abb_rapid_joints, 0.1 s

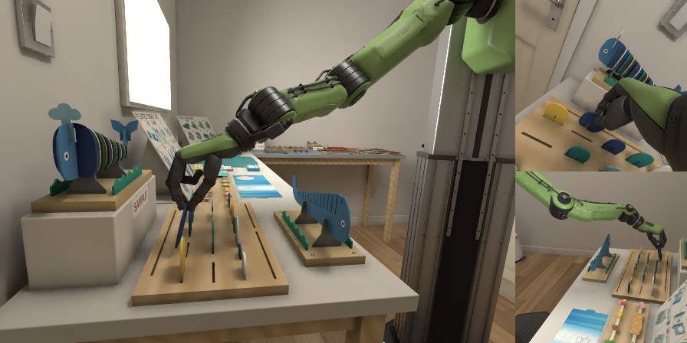R joints 15 46 53 -45 65, 477 -679 104, 13 -21 -97, 37 -89 24, 0, tips 15 41 124, 22 55 124, 4 54 125, -10 40 66. Torso joints 822. Base. Camera 904 -457 250, -96 -22 -18, -23 97 3
MoveAbsJ [15.1,45.6,53.5,-44.6,65.2], vmax, fine, tool0;
g_MoveTo 0.0;
Set_thumb [15.3,40.7,124.3];
Set_index [21.7,54.9,124.4];
Set_middle [3.8,53.8,124.8];
Set_ring [-9.8,40.3,66.2];
Set_torso [821.6];
Set_base [0.0,0.0,0.0];

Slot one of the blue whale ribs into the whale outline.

MoveAbsJ [15.0,45.7,53.5,-44.5,65.3], vmax, fine, tool0;
Set_thumb [15.5,50.1,121.2];
Set_index [21.2,50.3,122.6];
Set_middle [4.1,49.7,122.9];
Set_ring [-9.8,40.3,66.3];
Set_torso [849.5];
